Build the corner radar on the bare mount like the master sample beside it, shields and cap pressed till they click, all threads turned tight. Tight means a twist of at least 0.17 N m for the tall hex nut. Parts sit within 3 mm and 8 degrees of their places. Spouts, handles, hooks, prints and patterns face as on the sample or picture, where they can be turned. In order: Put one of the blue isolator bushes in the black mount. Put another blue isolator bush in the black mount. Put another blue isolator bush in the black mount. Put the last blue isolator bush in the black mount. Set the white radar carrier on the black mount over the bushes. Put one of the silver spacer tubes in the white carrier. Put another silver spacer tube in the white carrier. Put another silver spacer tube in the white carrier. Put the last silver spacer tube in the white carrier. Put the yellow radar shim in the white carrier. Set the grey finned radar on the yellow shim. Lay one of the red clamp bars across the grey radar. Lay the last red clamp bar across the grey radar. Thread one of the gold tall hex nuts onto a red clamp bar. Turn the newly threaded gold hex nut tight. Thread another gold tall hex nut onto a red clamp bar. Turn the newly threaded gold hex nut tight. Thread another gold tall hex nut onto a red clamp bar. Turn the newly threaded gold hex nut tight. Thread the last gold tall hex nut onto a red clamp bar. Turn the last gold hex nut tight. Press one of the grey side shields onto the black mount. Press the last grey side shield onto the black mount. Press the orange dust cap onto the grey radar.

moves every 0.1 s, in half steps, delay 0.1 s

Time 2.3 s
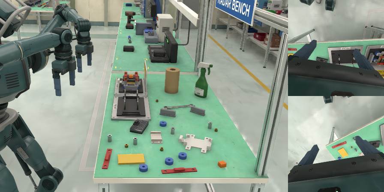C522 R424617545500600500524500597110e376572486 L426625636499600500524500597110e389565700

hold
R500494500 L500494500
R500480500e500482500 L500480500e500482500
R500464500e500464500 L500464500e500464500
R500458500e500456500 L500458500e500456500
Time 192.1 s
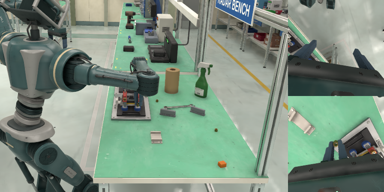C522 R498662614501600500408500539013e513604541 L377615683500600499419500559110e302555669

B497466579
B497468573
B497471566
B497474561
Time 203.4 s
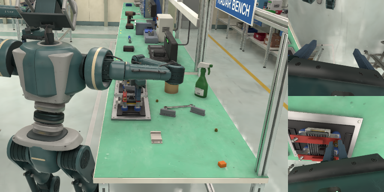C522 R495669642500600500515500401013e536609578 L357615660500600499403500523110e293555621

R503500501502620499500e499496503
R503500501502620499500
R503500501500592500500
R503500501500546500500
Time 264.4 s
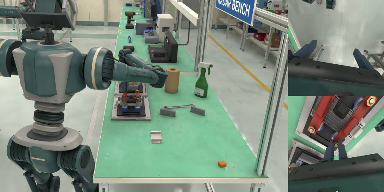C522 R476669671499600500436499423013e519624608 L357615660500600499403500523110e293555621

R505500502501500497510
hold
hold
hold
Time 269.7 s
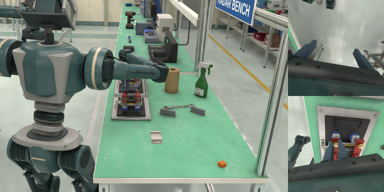C522 R477669670500600499599501514013e521619609 L357615660500600499403500523110e293555621

R503500507504620498500
R505500506504618498500
R505500506504620498500
R505500506504620498500
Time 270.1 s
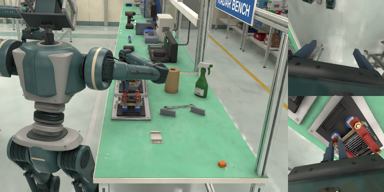C522 R476669670499600499574500433013e520620609 L357615660500600499403500523110e293555621

R507500506504620498500
R506500504501622497500
R506500504501620497500
R506500504501622497500
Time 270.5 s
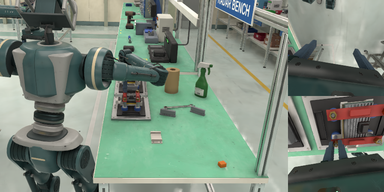C522 R476669670499600500497499400013e520623608 L357615660500600499403500523110e293555621

R506500504501612497500
R505498502501572497500
R505498502501528497500
hold
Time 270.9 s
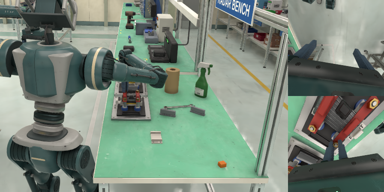C522 R476670671499600500437499422013e519625608 L357615660500600499403500523110e294555621

hold
R505498502501500497510
hold
hold
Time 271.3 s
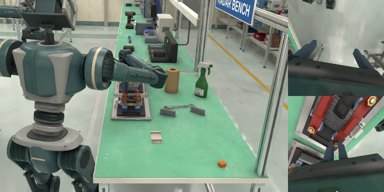C522 R477669671499600500436500423019e519625608 L357615660500600499403500523110e294555621

hold
R500500500500490500500
R500500500500452500500
R500502500499412498500
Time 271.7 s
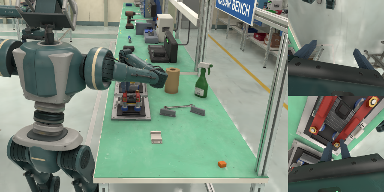C522 R477669671500600500442500419023e519624608 L357615660500600499403500523110e294555621

R500500500499390498500
R501500502500384500500
R501500502500384500500
R500500500499386498500
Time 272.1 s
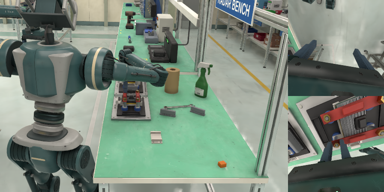C522 R477669671500600500516501401023e520622608 L357615660500600499403500523110e294555621

R500500500499386498500
R498500501500384500500
R498500501500384500500
R498500501500394500500e504484500
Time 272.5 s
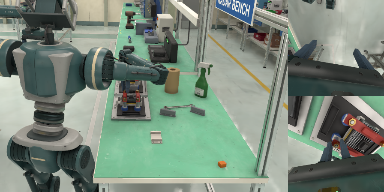C522 R477669671500600501584501446023e521620609 L357615660500600499403500523110e294555621

R500500500499432498500
hold
R500500500500496500500
hold
